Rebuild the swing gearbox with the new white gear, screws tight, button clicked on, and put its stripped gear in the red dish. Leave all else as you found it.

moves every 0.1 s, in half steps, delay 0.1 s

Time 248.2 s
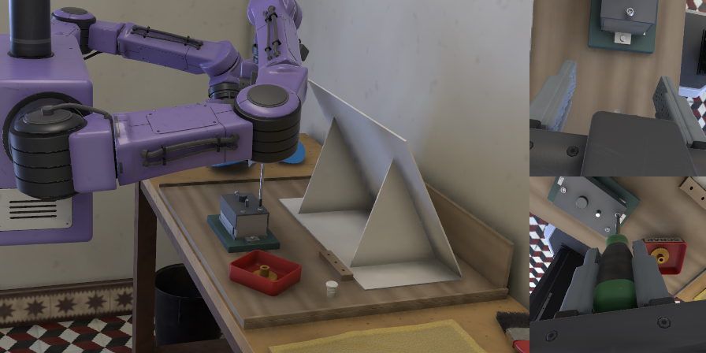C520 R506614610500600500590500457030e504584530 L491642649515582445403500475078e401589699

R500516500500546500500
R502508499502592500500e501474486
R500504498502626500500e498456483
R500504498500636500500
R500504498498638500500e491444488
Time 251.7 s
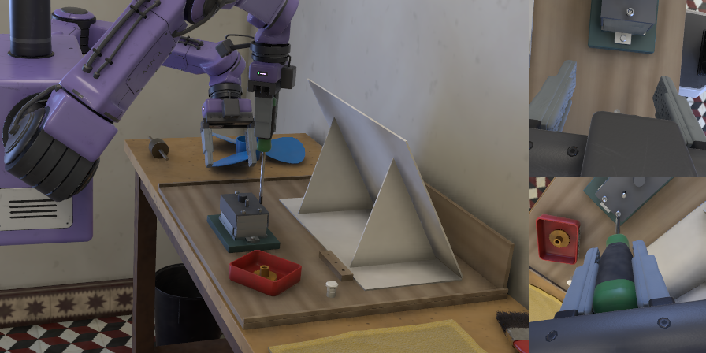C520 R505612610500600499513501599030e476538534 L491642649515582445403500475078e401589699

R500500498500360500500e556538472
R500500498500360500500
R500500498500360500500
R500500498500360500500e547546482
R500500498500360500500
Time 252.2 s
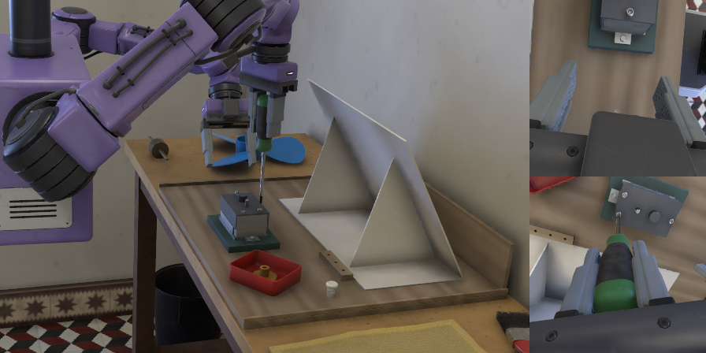C520 R505612610501600500420501560030e487546529 L491642649515582445403500475078e401589699

R502500499500358500500e546556488
R502500499500358500500
R502500500498358500500e536558496
R502500500498360500500
R500500502500360500500e530558505
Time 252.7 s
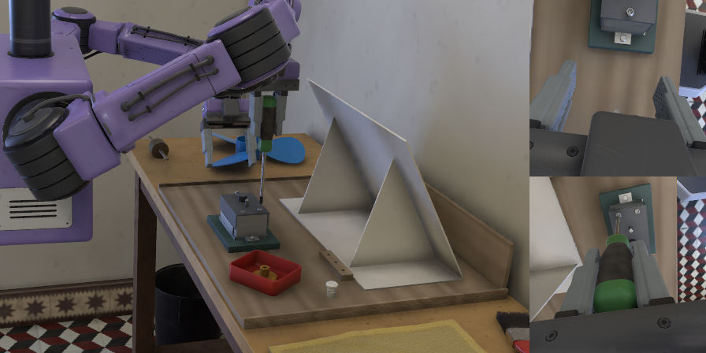C520 R506612610501600500409501458030e496557526 L491642649515582445403500475078e401589699

R500500502500360502500
R500500502500360502500e523560505
R502500500500360500500
R500502502500360500500e518564512
R500502502500358500500
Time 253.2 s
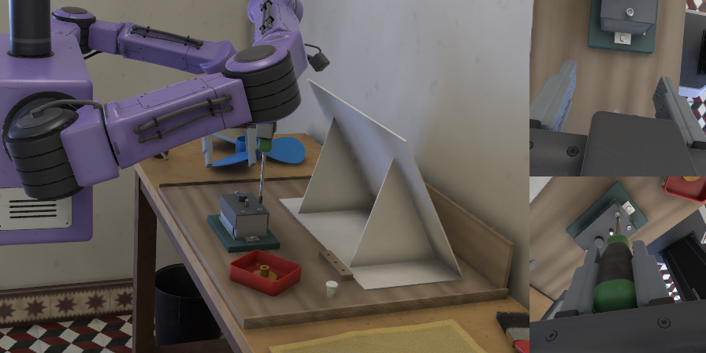C520 R506612610500600500492500400030e502570527 L491642649515582445403500475078e401589699

R498502501500358500500
R500502502500358500500e507558514
R498502500500360500500
R498502500500360500500e503540515
R498502500500360500500e501520506
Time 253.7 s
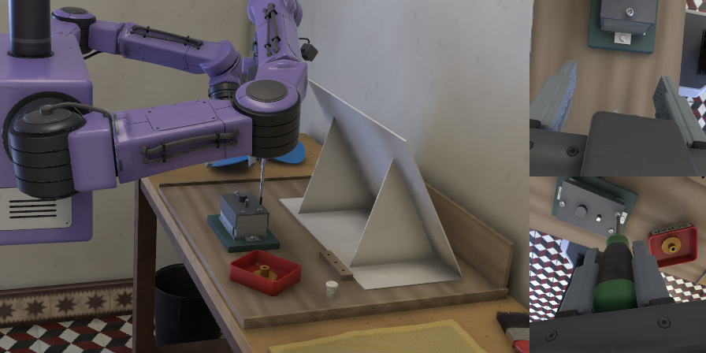C520 R506613610500600500584500446030e504582530 L491642649515582445403500475078e401589699

R498502501500360500500e499510504
R498502500500360500500e500506502
R498500500500366500500
R498500500500406500500
R498500500500452500500
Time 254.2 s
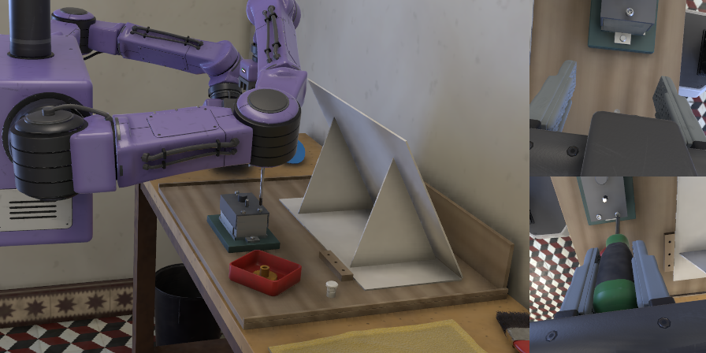C520 R506613610500600500589500545030e504586531 L491642649515582445403500475078e401589699

hold
hold
hold
R500502498498500501500
R502504499
R502504499496498501500
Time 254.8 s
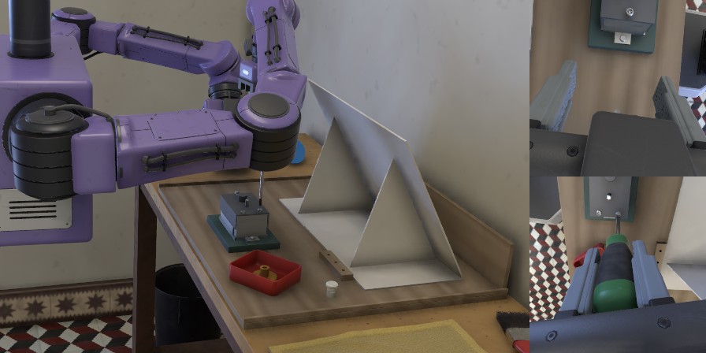C520 R506614610500600499583501555030e504587532 L490642649515582445403500475078e401589699

hold
R500508500
R500516500500508498500
R500516500502548500500
R500512500502596500500e503482486
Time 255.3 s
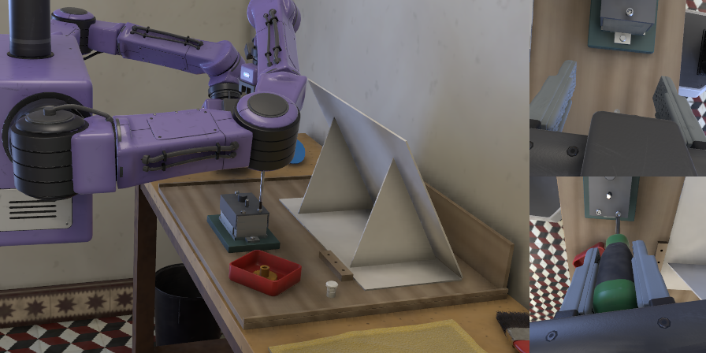C520 R506615610500600498584501554030e504588532 L490642649515582445403500475078e401589699

R502512500502630500500e503466480
R502512500500642502500e500458484
R504512501500644500500e497450479
R502512500500644500500e494450480
R504512501500644500500e491448484
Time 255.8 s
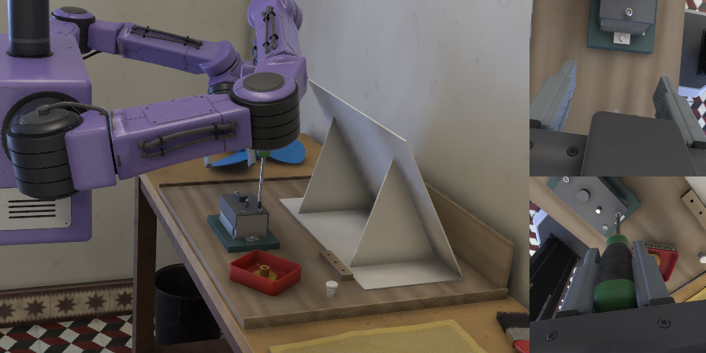C520 R506615610499600500593501463030e504579529 L490642649515582445403500475078e401589699

R504512499500646500500e489446485
R504512501498646500500e484444490
R502512499498646500500e483446492
R502512499498644500500e481448495
R502512499498644500500e478448497
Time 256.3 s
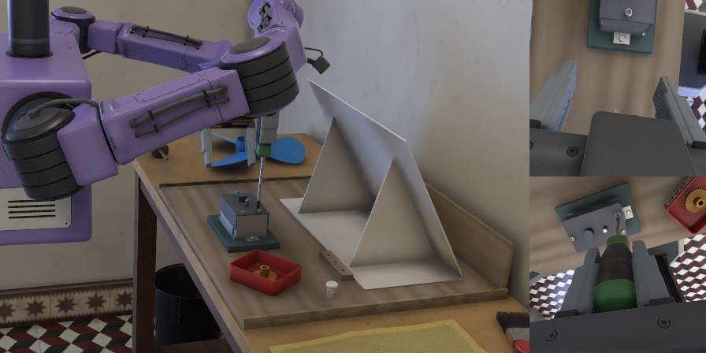C520 R506615610499600501510501401030e501567526 L490642649515582445403500475078e401589699

R502512499498644500500e473446502
R502512499498644500500e468446505
R502512499498646500500e465446508
R502512499496646499500e462448514
R500512498496646499500e459448517
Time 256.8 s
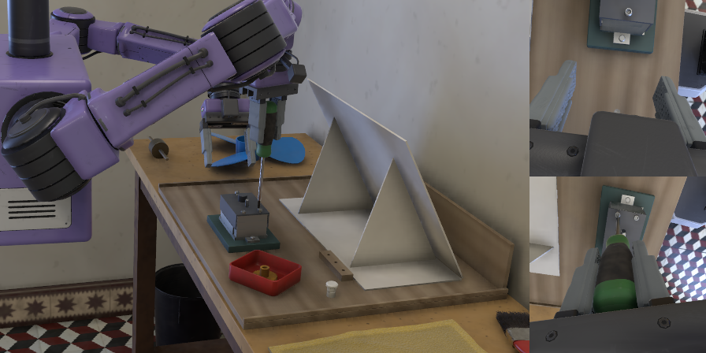C520 R506615610500600502411501454030e494553526 L490642649515582445403500475078e401589699

R500512498496644499500e454450522
R500512498496644499500e451454526
R500512498496644501500e448458529
R500512498496644501500e447462533
R500512498496646501500e445466534
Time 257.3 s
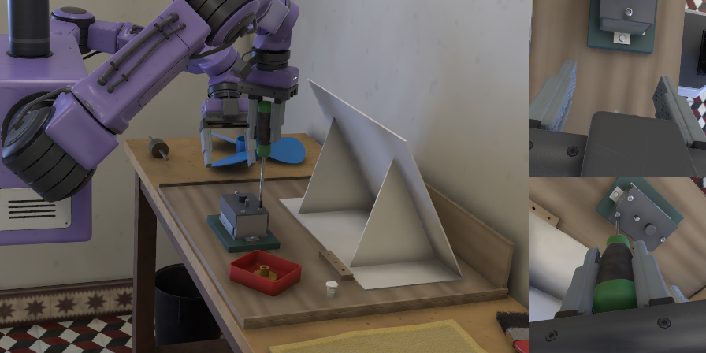C520 R506615610501600501412500547030e485544529 L490642649515582445403500475078e401589699

R500512498496646501500e444470536
R500512498496646501500e444474538
R500512498496644501500e445478541
R500512498496644501500e459488534
R500512498496644501500e476496523
